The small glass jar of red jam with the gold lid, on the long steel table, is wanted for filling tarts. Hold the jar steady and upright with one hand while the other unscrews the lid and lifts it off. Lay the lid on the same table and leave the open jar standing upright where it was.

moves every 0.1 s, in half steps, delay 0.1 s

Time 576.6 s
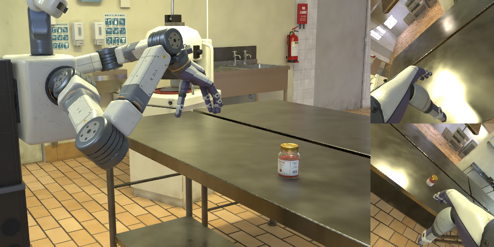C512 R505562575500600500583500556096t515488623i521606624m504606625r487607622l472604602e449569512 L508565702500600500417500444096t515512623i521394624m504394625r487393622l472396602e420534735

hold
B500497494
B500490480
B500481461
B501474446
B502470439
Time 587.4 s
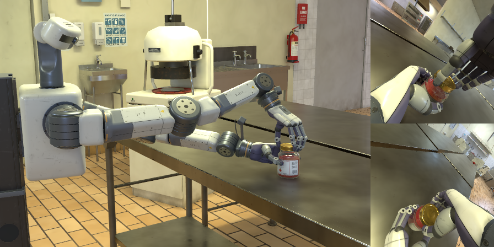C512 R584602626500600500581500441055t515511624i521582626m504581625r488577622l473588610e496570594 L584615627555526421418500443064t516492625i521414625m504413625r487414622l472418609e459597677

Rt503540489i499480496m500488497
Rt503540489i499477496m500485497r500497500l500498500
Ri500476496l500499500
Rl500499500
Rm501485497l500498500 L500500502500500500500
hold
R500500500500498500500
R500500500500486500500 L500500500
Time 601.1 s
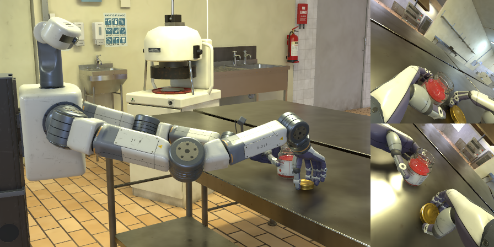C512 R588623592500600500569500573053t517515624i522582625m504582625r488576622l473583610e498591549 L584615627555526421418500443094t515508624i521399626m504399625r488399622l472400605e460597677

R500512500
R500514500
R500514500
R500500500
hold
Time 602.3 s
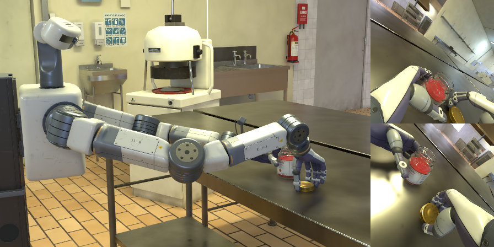C512 R588625592500600500569500573053t516514624i521583625m504582625r488576622l473582610e498591549 L583615627555526421418500443096t515512623i522394624m504394625r488393622l472398604e459597678

Rt500498500i501503500m500503500r500503500l500503500 L476488541
Rt500496500i501504500m500505500r500505500l500506500 L470482548
R498482500t500485499i500514500m500514500r500516500l500512497 L466482550
R498458498t499475498i499519499m500524499r500523500l500517494 L464480548e476504577
R496428498t499480498i499514499m500520499r500524499l500512495 L466478548
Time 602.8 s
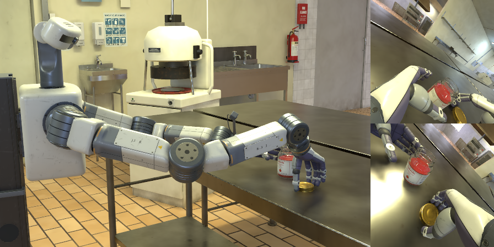C512 R588621592500600500568500573085t516498624i521598626m504598626r488592623l472595607e498590549 L576611638555526421418500443096t515512623i522394624m504394625r488393622l472398604e454602695

R492410496t499489499i500507499m500509500r500515499l500509495 L466476548
R486400491i500503499 L466474550
R479400485 L468472548
R473412481t500501500m500499500 L474474541
R469428482 L480480531
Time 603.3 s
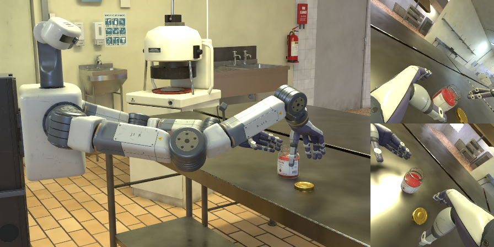C512 R584597589500600500569500573096t515488623i521603625m504607625r488607622l473601604e499582546 L568604650555526421418500443096t515512623i522394624m504393625r488393622l472398604e448600710

R477458485 L487488519
hold
hold
hold
hold
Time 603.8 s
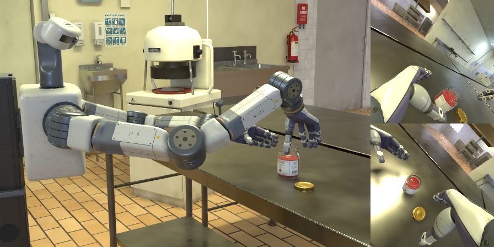C512 R582594588500600500569500573096t515488623i521603625m504606625r488607622l473601604e499581543 L567604651555526421418500443096t515512623i522394624m504393625r488393622l472398604e447599713

hold
R500498500
hold
L500500500
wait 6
Ri500502499
hold
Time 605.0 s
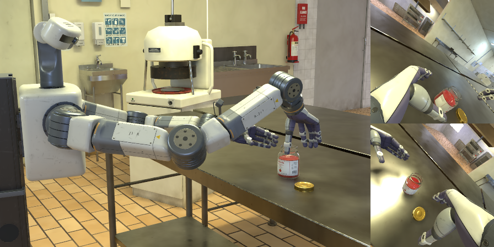C512 R582593588500600500569500573096t515488623i521603625m504606625r488607622l473601604e499581543 L566603651555526421418500443096t515512623i522394624m504393625r488393622l472398604e447599713

hold
hold
hold
hold
hold
